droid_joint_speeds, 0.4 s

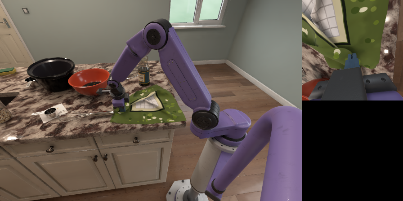R joints -49 36 33 108 -25 34 173, 486 140 34, 17 -20 -96, -63 73 -27, 2. Camera 33 472 524, 48 -62 -62, -79 -61 0

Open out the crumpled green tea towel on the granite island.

[-0.55, 0.67, 0.14, -0.15, -0.11, -0.03, 0.00, 0.74]
